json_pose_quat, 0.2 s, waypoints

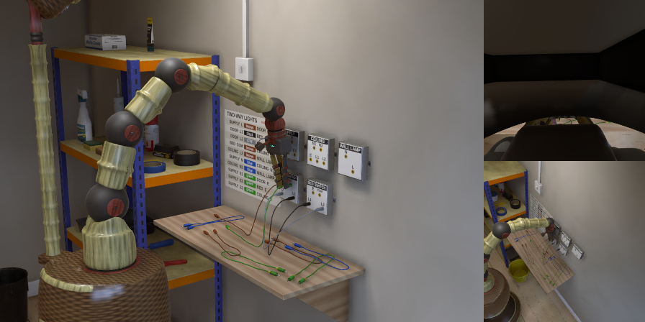R 664 -238 220, 17 -7 -98, -33 -94 1, 10. Base. Camera -1266 -1382 854, 80 55 -24, 57 -82 0
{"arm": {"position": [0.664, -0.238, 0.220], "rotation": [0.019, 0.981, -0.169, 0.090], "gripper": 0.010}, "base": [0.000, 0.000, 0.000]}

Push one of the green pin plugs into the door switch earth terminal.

{"arm": {"position": [0.675, -0.242, 0.221], "rotation": [0.021, 0.980, -0.169, 0.098], "gripper": 0.000}}
